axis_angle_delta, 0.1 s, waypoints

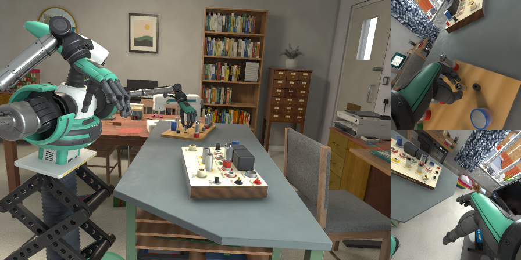R 343 -328 287, 1 0 -100, 100 0 1, 96, tips 15 -12 123, 21 106 124, 4 106 125, -13 107 122, -28 104 102. L 411 536 59, 1 -1 -100, -76 65 -1, 23, tips 15 -27 125, 24 -65 126, 6 -66 125, -10 -41 66, -21 -39 60. Base. Camera 684 -1038 433, -13 96 -24, 99 15 5

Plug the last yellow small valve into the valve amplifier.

right position: -0.1 0.0 0.1; rotation: 0.27 0.96 -0.05 0.5
left position: 0.0 0.0 -0.8; rotation: 0.09 -0.97 0.23 0.1; gripper: 1.1; thumb: 0.0 -0.5 0.0; index: 0.0 0.7 0.0; middle: 0.0 0.8 0.0; ring: 0.0 0.0 0.0; little: -0.1 -0.1 -0.1
base: 0.0 0.0 0.0
